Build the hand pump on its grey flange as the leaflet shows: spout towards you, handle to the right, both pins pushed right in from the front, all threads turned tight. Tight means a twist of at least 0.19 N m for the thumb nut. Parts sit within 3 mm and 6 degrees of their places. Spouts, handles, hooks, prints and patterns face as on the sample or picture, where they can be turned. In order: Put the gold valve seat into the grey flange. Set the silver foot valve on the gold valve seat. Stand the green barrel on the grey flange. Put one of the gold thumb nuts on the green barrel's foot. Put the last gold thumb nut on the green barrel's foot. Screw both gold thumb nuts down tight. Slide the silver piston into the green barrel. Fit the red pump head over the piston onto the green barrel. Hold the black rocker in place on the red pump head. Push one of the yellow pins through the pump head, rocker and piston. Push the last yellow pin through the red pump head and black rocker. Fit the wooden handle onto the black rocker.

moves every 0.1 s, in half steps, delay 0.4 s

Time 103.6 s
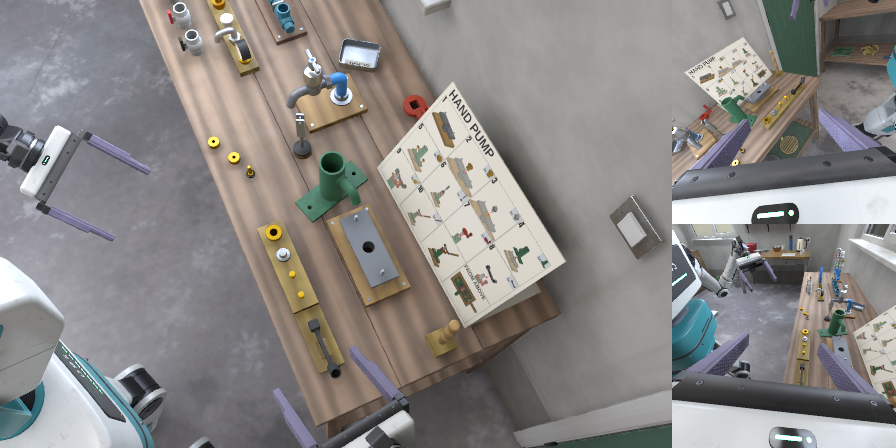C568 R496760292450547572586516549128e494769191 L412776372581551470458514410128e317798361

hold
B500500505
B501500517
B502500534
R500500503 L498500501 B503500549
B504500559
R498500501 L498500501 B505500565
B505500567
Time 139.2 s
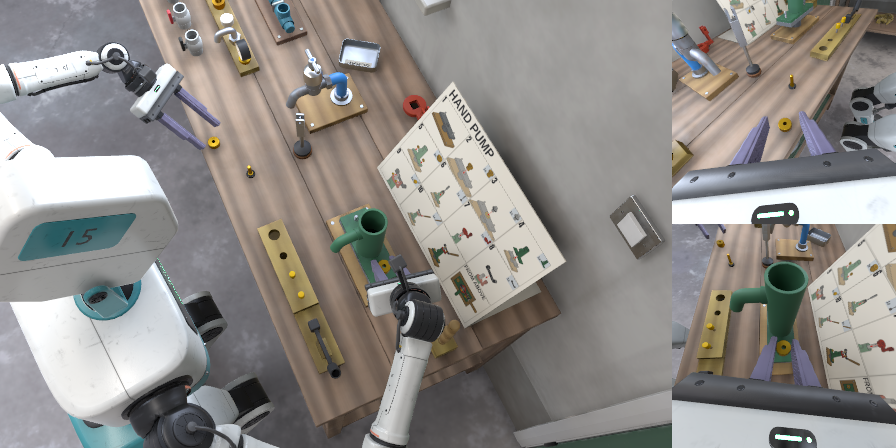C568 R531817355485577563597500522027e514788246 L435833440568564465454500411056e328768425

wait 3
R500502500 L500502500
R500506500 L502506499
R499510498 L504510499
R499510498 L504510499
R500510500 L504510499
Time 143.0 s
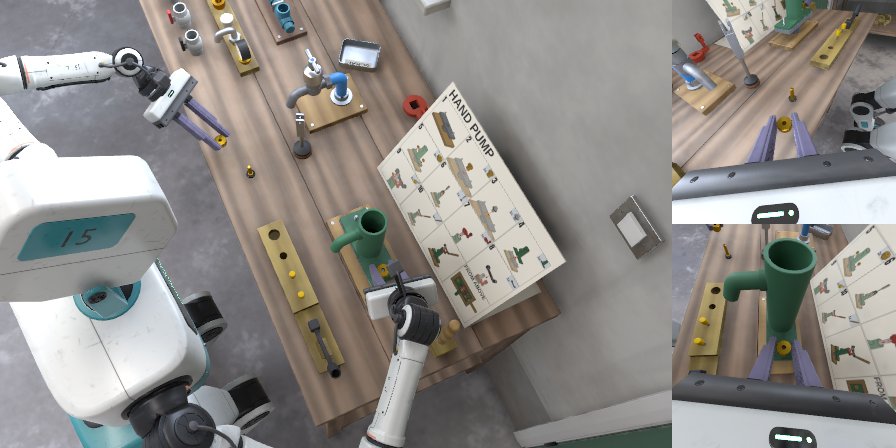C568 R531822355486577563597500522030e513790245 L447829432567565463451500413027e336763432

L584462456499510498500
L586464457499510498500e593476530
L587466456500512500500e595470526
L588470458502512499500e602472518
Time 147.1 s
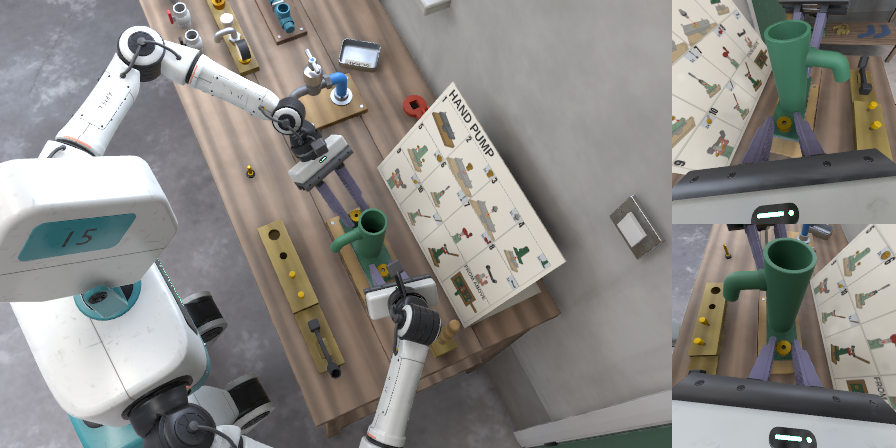C568 R531822355486577563597500522030e513790245 L519822383552564444427500432037e415757441

R507508482 L485510514
R510506500 L492506499
R503502530 L513502475
R493500550 L531500459
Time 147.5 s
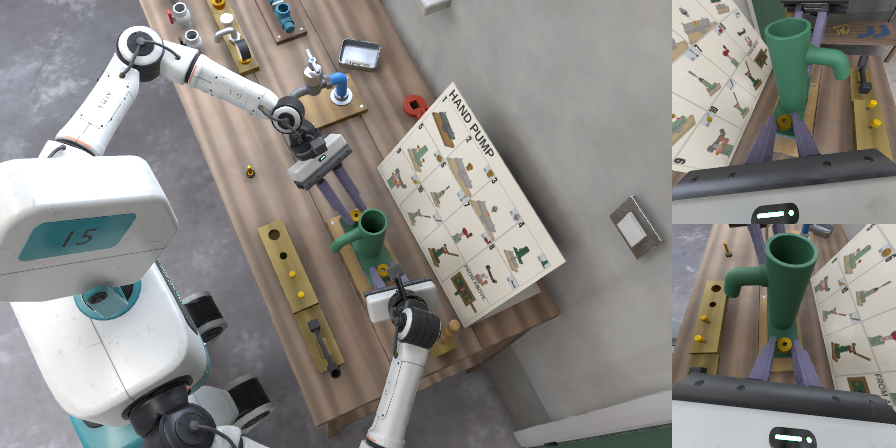C568 R531823352486576563597499522030e512790243 L518823384552564444427500432030e413758442

R491500537 L530500470
R490500507 L515500496
R497500472 L488498524
R508500451 L469498541
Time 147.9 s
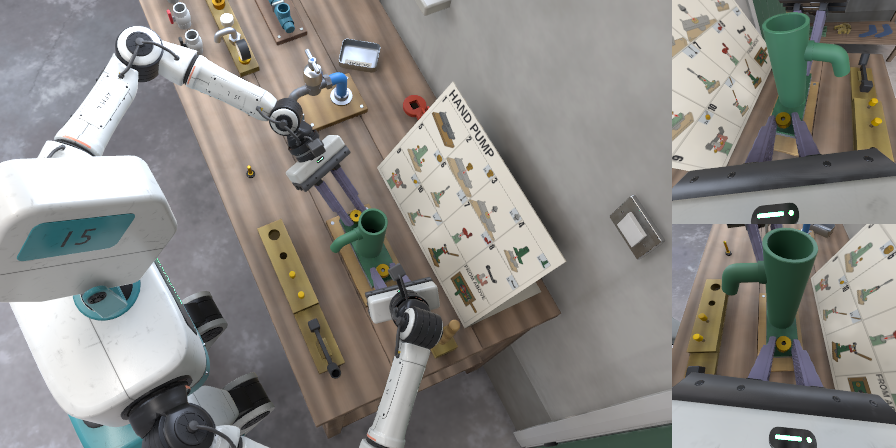C568 R530824357485577562597500523030e513791247 L520824381553564445427500431030e417757441

R512500463 L472498529e468496514
R511500494e498504501 L487498503e488490504
R503500528 L512500476e517490492
R495500549 L530502460
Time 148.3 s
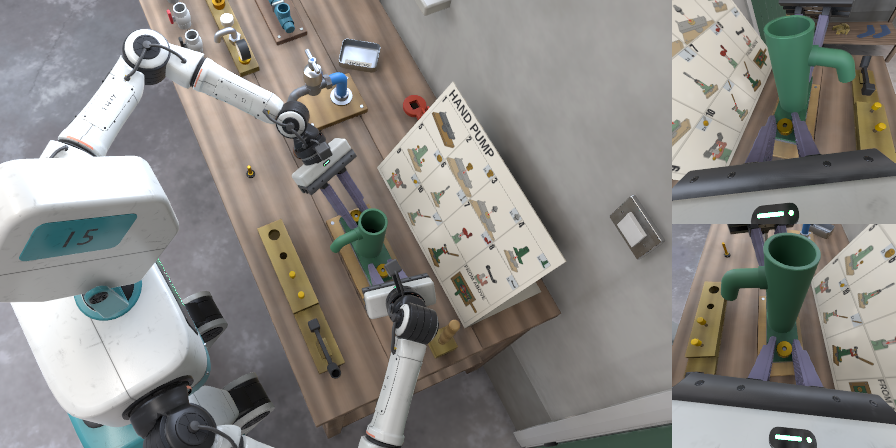C568 R531824353486577563598499522030e512790243 L518824384552564444427500432030e414759442

R491500537 L530500470
R490500507 L515500496
R498500474 L489500526
R508500451 L469500541
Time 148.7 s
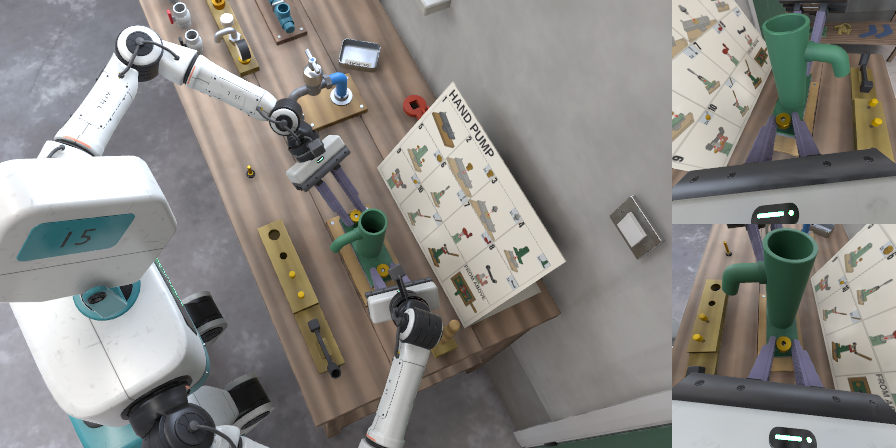C568 R530824357485577562597500523031e513792248 L520824381553564444427500431030e417757440

R512500463 L470500530
R511500494 L485498504
R503500528 L512500476
R495500549 L531500459
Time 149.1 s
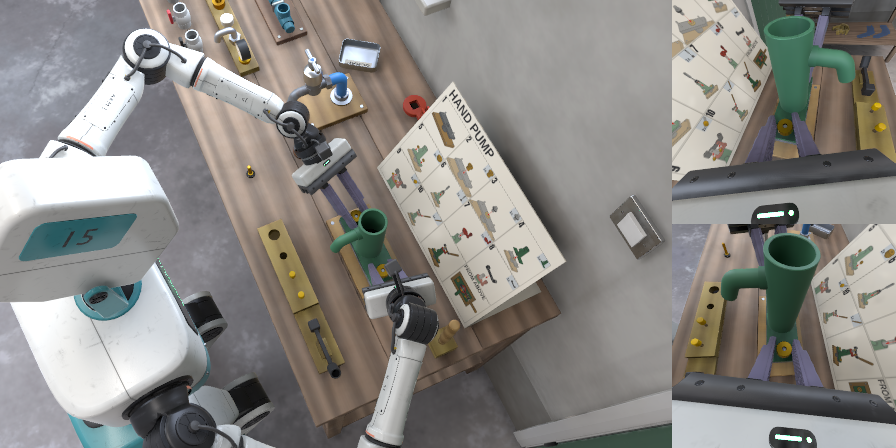C568 R531824353486577563598499522030e512791243 L518824384552564444427500432030e415758441

R489500538 L530500470
R490500507 L515500496
R498498474 L489500526
R508500451 L469500541
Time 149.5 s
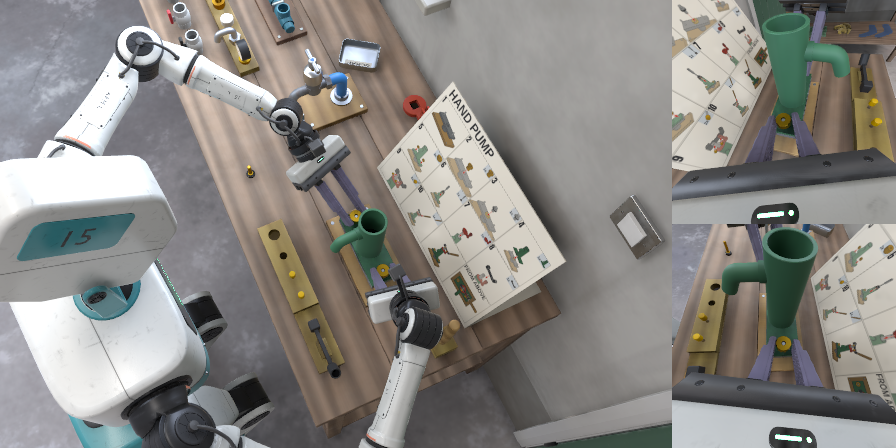C568 R530824357485577562597500523030e513792248 L520824381553564445427500431030e417757440

R510500464 L470500530
R511500494 L485498504
R503500528 L512500476
R495500549 L530502460e541492481
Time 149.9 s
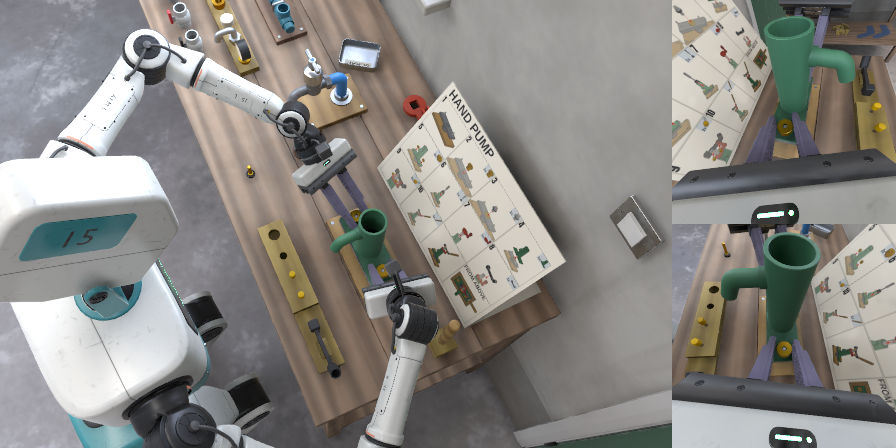C568 R531824353486577563598499522030e512791243 L519824384552564444427500432030e415758442

R491500537 L528502471e535496483
R490500507 L515502496e517506492
R498498474 L490500523e482508509
R508500451 L469498541e459500519
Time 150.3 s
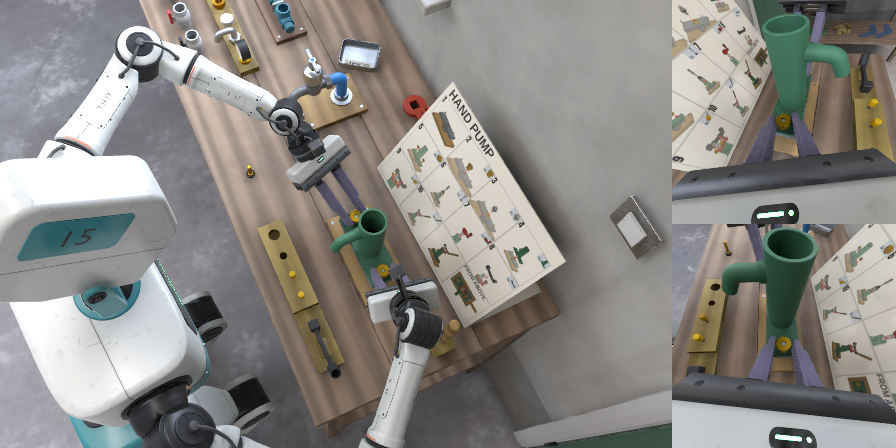C568 R530824357485577562597500523030e513791248 L520824381553564445427501431030e417757441

R512498463 L470498530
R511498492 L487498503
R503500528 L512500476
R493502550 L531502459
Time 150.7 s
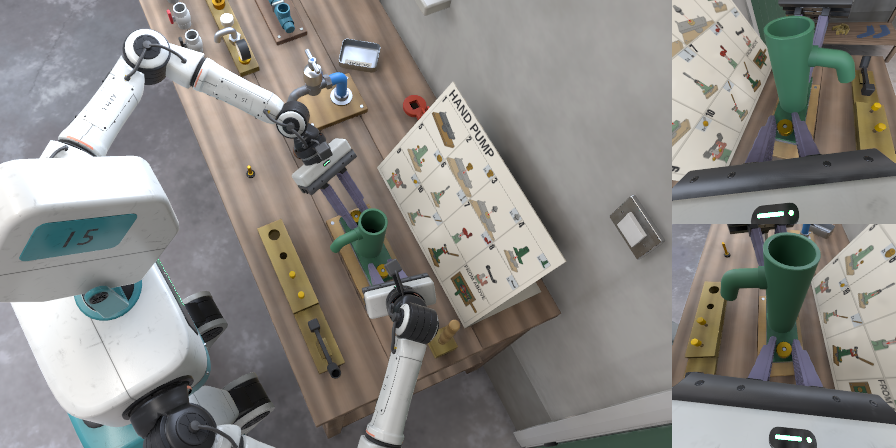C568 R531824353486576563598499522030e512791244 L518824384552564444427500432030e415758442

R491500537 L530502470
R490500507 L513500497
R498500474 L489500526
R508502451 L469498541
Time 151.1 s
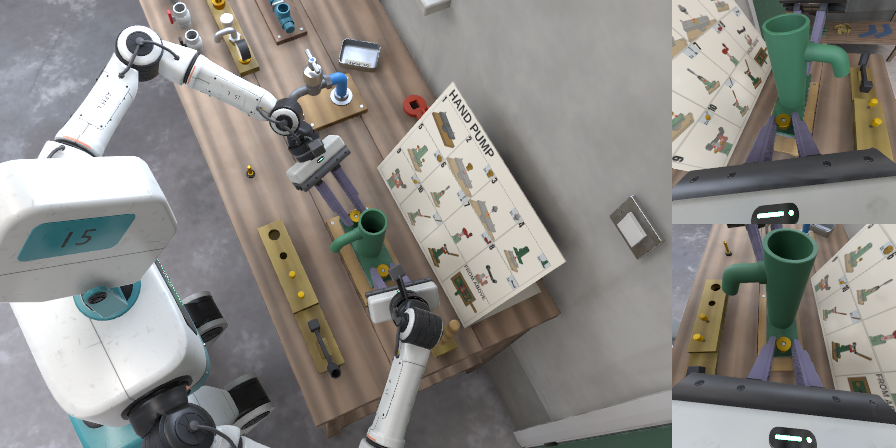C568 R530824357485577562597500523030e513792248 L520824381553564445427500431030e417757440

R512500463 L470498530
R512500493 L487498503
R503500528 L512500476
R495500549 L530502460
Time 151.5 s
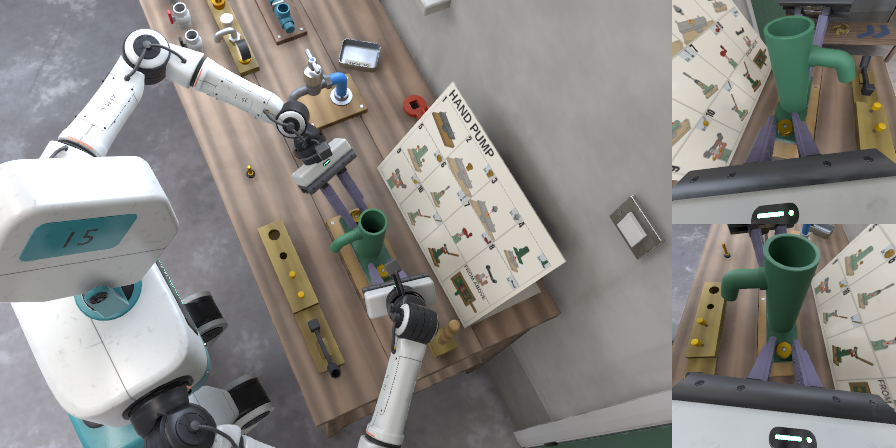C568 R531824353486576563598499522030e512791243 L518824384552564444427500432030e415758442

R489500538 L529502473
R489500508 L515502496
R498500474 L488500524
R508500451 L470500540
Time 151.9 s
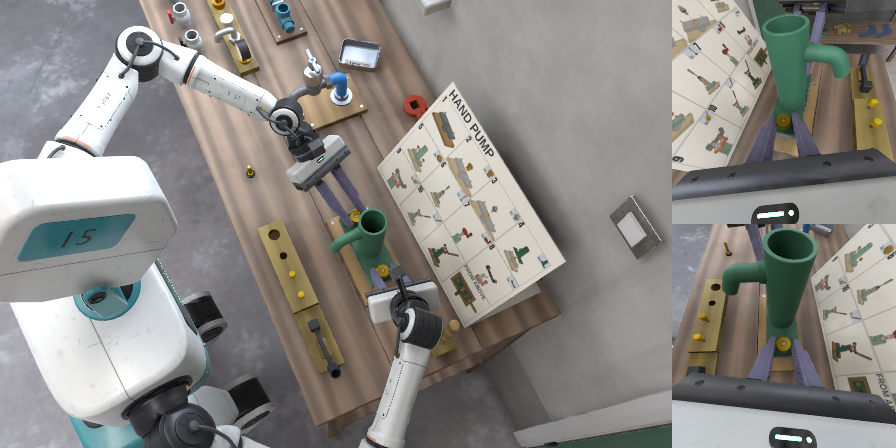C568 R530824357485577562597500523030e513792248 L520824381553564445427501431030e417757441

R512500463 L472500529
R512500493 L485500504
R503500528 L512500476
R495500549 L531500461e541490481
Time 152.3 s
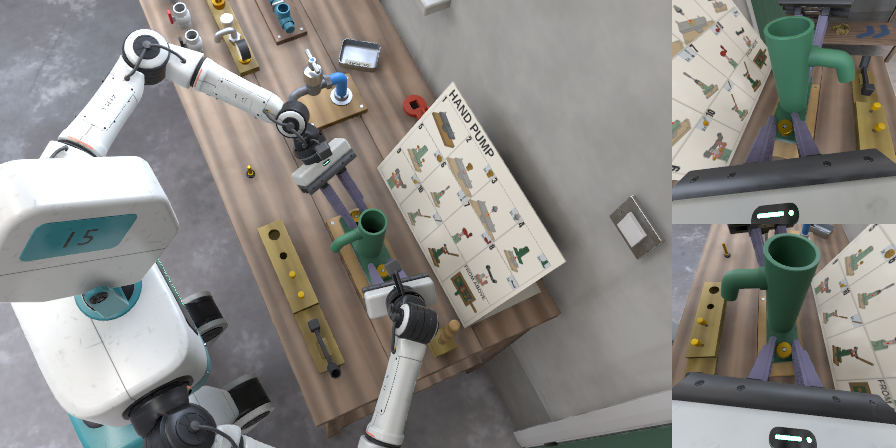C568 R531824353486577563598499522030e512791243 L519824384552564444427500432030e414759442

R489500538 L528500471e535494483
R490500507 L515500496e511504494
R498500474 L490500523e482506509
R508500451 L469500541e459502519
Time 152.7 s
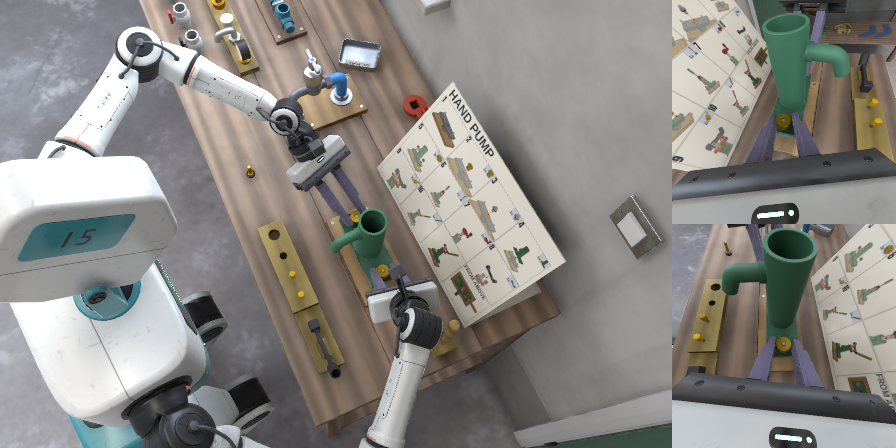C568 R530824357485577562597500523030e513791248 L520824381553564444427500431030e417757441

R512500463 L470500530
R512500493 L485500504
R505500529 L512500476
R495500549 L531500459
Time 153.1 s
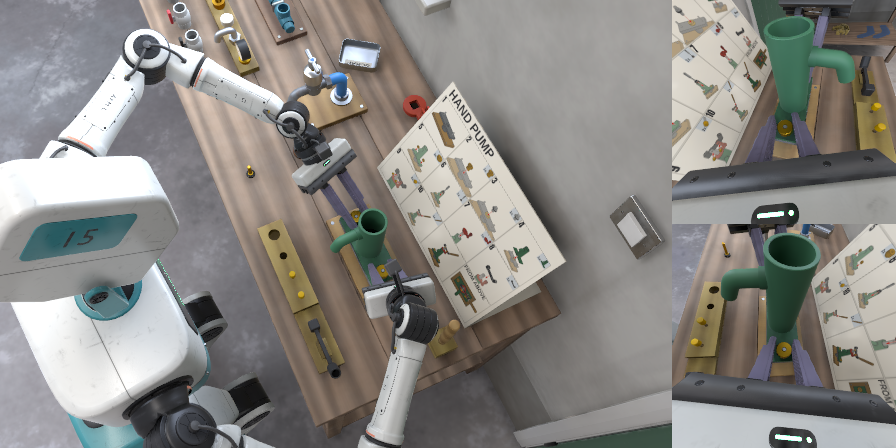C568 R531824353486576563598499522030e512791243 L518824384552564444427500432030e415758442

R491500537 L531500471
R489498516 L515500493
R496498495 L493500513
R508502481 L479500521
